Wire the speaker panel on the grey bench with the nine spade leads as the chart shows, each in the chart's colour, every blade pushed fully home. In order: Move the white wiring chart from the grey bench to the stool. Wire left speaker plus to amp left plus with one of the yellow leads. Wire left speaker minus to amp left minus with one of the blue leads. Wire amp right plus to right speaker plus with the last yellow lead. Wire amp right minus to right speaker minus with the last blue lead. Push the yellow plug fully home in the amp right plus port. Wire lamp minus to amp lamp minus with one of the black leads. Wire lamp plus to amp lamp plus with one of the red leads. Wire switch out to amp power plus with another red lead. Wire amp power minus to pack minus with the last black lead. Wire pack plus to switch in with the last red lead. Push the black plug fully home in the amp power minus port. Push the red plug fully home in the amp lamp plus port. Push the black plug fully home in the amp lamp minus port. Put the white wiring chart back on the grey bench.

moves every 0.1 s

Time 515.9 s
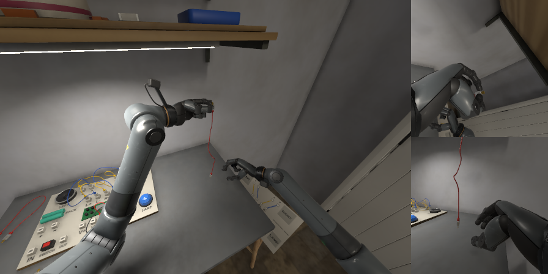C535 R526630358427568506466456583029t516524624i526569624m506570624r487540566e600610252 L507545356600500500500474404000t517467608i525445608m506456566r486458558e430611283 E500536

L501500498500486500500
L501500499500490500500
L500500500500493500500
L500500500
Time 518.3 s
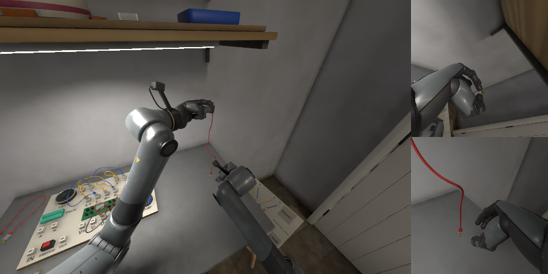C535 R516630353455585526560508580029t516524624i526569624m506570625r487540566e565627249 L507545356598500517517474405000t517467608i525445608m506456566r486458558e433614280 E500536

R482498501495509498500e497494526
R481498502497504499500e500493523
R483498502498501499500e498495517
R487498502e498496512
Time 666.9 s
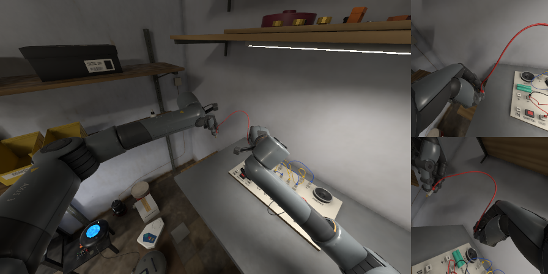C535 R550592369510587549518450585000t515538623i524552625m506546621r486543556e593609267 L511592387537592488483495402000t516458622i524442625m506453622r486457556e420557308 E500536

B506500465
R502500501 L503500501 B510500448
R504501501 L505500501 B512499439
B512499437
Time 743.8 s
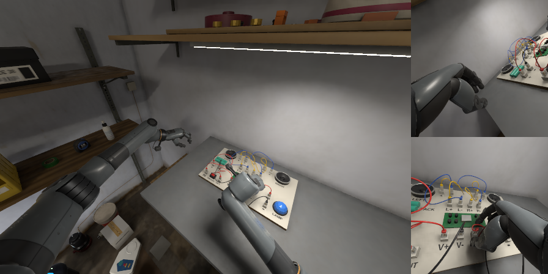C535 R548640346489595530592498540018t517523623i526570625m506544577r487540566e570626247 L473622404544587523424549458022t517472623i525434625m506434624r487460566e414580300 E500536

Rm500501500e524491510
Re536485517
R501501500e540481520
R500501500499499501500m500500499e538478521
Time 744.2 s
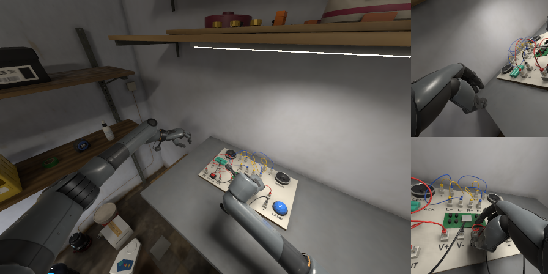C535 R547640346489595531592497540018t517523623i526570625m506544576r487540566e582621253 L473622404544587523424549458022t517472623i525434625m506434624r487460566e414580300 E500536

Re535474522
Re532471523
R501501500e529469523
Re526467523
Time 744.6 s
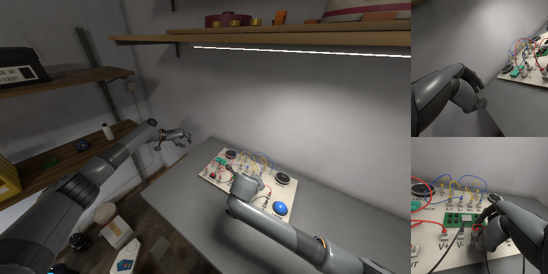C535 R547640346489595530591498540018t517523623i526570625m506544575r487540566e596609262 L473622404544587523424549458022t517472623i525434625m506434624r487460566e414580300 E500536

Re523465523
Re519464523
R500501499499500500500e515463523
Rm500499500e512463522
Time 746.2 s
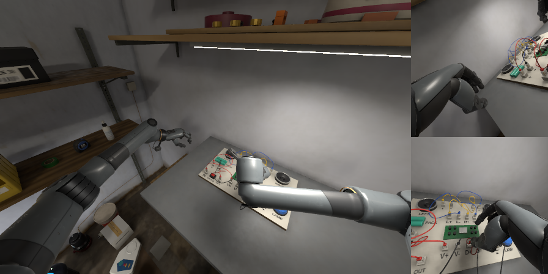C535 R548619346489595529591498541018t517523623i526570625m506544575r487540566e610571281 L473622404544587523424549458022t517472623i525434625m506434624r487460566e414580300 E500536

R495463500497490498500e503480502
R494468500496486496500e505479500
R492475501495481495500
R491480502494478494500
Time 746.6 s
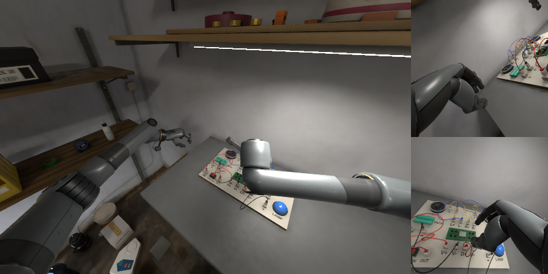C535 R545605346489597521581496559018t517523623i526570625m506544575r487540566e612562281 L473622404544587523424549458022t517472623i525434625m506434624r487460566e414580300 E500536

R490482502494476494500
R489483501494476494500
R489483501493476493500
R490483502493476494500
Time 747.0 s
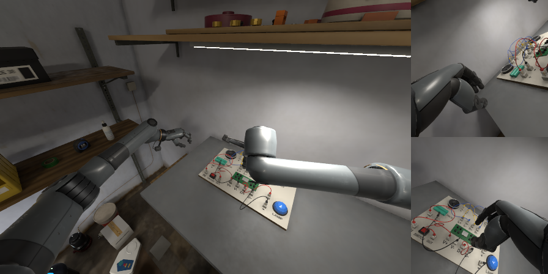C535 R540598346493599508554497584018t517523623i526570625m506544575r487540566e612557281 L473622404544587523423549458022t517472623i525434625m506434624r487460566e414580300 E500536

R491485502494478495500
R492488501496482495500
R495491500497488497500
R497495500498493498500
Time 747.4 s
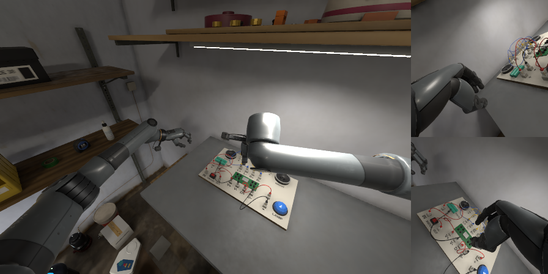C535 R537592347499600500530501595018t517523623i526570625m506544575r487540566e612553281 L473622404544587523424549458022t517472623i525434625m506434624r487460566e414580300 E500536

R498497500499496499500
hold
hold
R501500500i500499500
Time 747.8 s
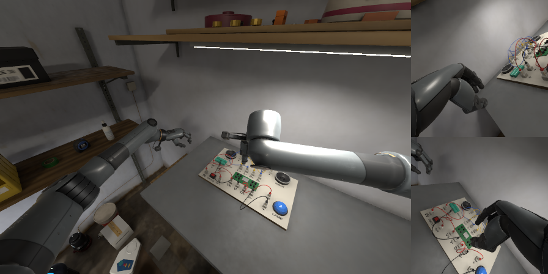C535 R537592347500600499526501596018t517523623i526570625m506544575r487540566e612553282 L473622404544587523424549458022t517472623i525434625m506434624r487460566e414580300 E500536

R503502499501503501500t500505500i500495500
R506505497502507501500
R510510494503513502500i500495500
R514514491504518503500t500504500i500496500
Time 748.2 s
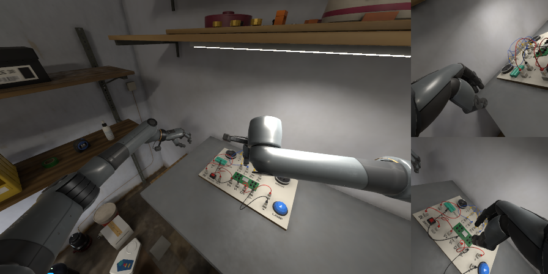C535 R540595345498600502540499592010t517527623i525564625m506544575r487540566e613554280 L473622404544587523424549458022t517472623i525434625m506434624r487460566e414580300 E500536

R518518488506523504500t500501499i500497499
R520520487507525504500t500507498i499492497m500500498r500500499
R521521487507527505500t500499500i500499500m500499500r500500501
R521521488506527505500t500505499i499495499m500500499r500500499
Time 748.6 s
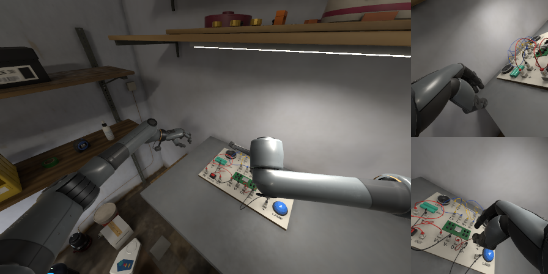C535 R549603340494599514571495570004t517531623i525559624m506544574r487540567e615559276 L473622404544587523424549458022t517472623i525434625m506434624r487460566e414580300 E500536

R520522488506525504500t501510498i499490497m500500497r500500497
R517524489506523503500t501515496i499486495m500500497r500500497
R513526491504518503500t500496502i501506502m500500502r500500501
R510530494503513502500t499491503i501512504r500500503
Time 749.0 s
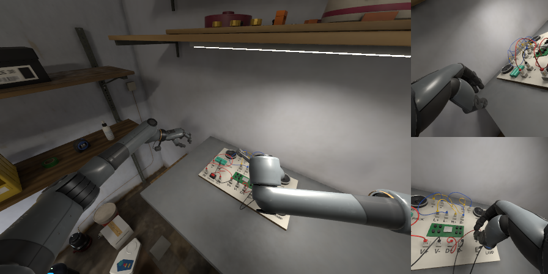C535 R555612336494597523588494547000t517539621i524552622m506544572r487540564e616565273 L473622404544587523424549458022t517472623i525434625m506434624r487460566e414580300 E500536

R505532497502508501500e498514499
R502534498e497513500
R500532499t500499500i500501500e497512500
R500529500
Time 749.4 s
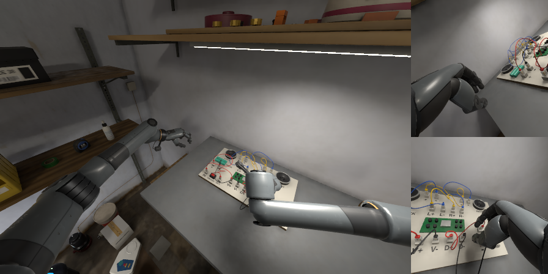C535 R557628336495597525591494540006t517531624i525562625m506544575r487540567e615571273 L473622404544587523423549458022t517472623i525434625m506434624r487460566e414580300 E500536

R500524501500500500500
R500521500
R501517500
R500514500
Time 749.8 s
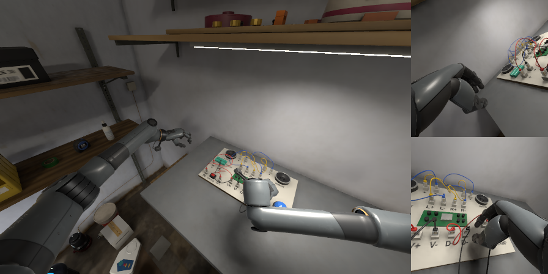C535 R557637336495597525591494540006t517531624i525562625m506544575r487540567e614575273 L473622404544587523423549458022t517472623i525434625m506434624r487460566e414580300 E500536

R501510501
R501507500
R501504500
hold
hold
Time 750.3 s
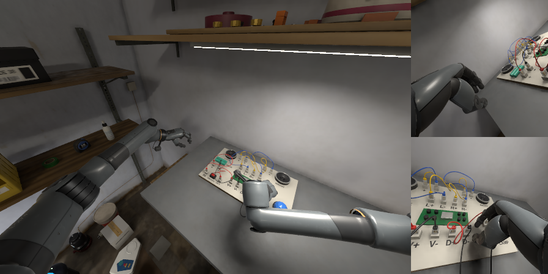C535 R557639336496597525591494540006t517531624i525562625m506544575r487540566e614577273 L473622404544587523424549458022t517472623i525434625m506434624r487460566e414580300 E500536

hold
hold
R500502501
R499502503
R498502505
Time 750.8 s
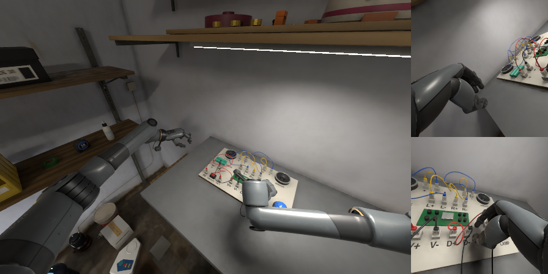C535 R557639337496597525591494540006t517531624i525562625m506544575r487540567e613577273 L473622404544587523424549458022t517472623i525434625m506434624r487460566e414580300 E500536

R498501507
R497501506500500501500r500500501
R495501505
R495500504
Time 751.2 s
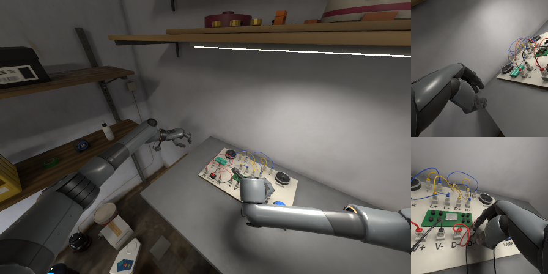C535 R555639340495597524591495540006t517531624i525562625m506544575r487540567e612578275 L473622404544587523423549458022t517472623i525434625m506434624r487460566e414580300 E500536

R496500502
Rr500500499
hold
hold
R501500502
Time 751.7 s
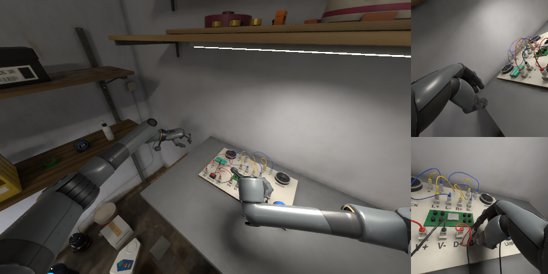C535 R554639340495597525591495540006t517531624i525562625m506544575r487540567e611579275 L473622404544587523423549458022t517472623i525434625m506434624r487460566e414580300 E500536

R501501503501499500500
hold
hold
hold
hold
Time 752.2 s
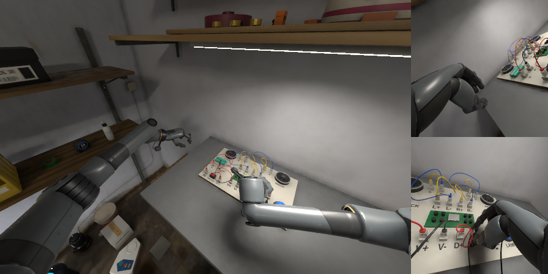C535 R555640341495597525591494541006t517530624i525562625m506544575r487540567e611579275 L473622404544587523424549458022t517472623i525434625m506434624r487460566e414580300 E500536

R500500500499501499500t500505500i499495500
hold
Rt500505500i499494500
Rt500505500i499494500
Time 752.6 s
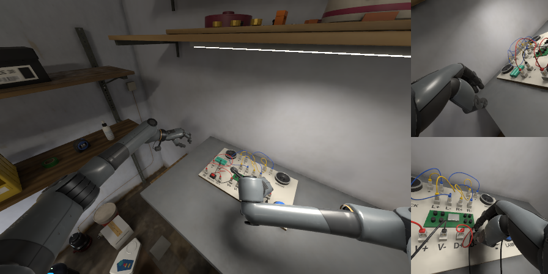C535 R555640341496597525591494540000t516534624i524558625m506544575r487540567e611579276 L473622404544587523424549458022t517472623i525434625m506434624r487460566e414580300 E500536

Rt500505500i499494500
Rt501506500i500499500
Rt501506498i499492497
Rt502513495i499484494m500500497r500500498
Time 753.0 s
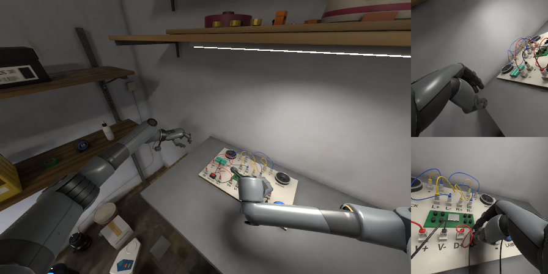C535 R555640341496597525591494540000t516537624i524556626m506544575r487540567e611579276 L473622404544587523424549458022t517472623i525434625m506434624r487460566e414580300 E500536

Rt503519493i498478491r500500497
Rt503520492i498478490m500500497r500500497
Rm500500497r500500497
Rm500500497r500500497
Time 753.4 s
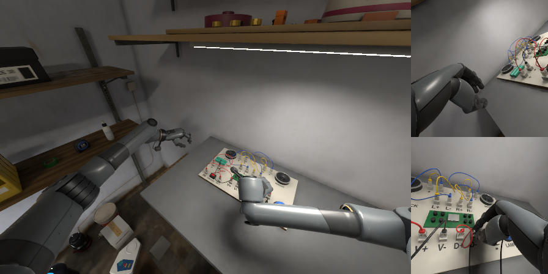C535 R555640341496597525591494540000t514539623i524554626m506544571r487540563e611579276 L473622404544587523423549458022t517472623i525434625m506434624r487460566e414580300 E500536

Rt505519493m500500497r500500497
Rm500500497r500500497
hold
Rm500500497r500501497
hold
